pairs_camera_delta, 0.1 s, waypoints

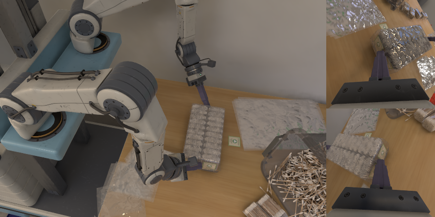R 118 194 900, 63 13 77, 12 96 -26, 0. L 177 -11 1066, 36 93 11, -49 29 -82, 0. Camera 876, 0 -63 -78

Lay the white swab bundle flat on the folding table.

R: position x=+1 y=-16 z=-10 rotation rx=+0.6 ry=-0.1 rz=-0.7 grip=+1 | L: position x=-3 y=-4 z=-19 rotation rx=-0.3 ry=+1.1 rz=+1.2
